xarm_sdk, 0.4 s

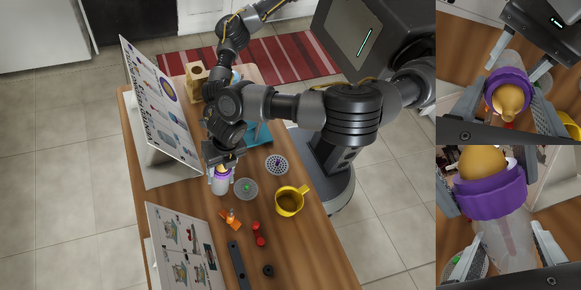R 599 222 63, 26 92 -31, 96 -27 0, 56. L 598 220 135, 1 0 -100, -100 -9 -1, 57. Camera 791 629 983, -21 -49 -85, -94 33 4
right.set_servo_cartesian([598.5, 221.9, 63.2, 179.3, -72.1, 75.2])
right.set_gripper_position(435)
left.set_servo_cartesian([597.9, 220.3, 134.8, -179.6, -0.3, -84.7])
left.set_gripper_position(439)

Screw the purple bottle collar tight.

right.set_servo_cartesian([598.9, 221.8, 63.0, 179.7, -72.0, 74.8])
right.set_gripper_position(362)
left.set_servo_cartesian([597.8, 221.2, 134.5, -179.8, -0.1, -112.9])
left.set_gripper_position(364)
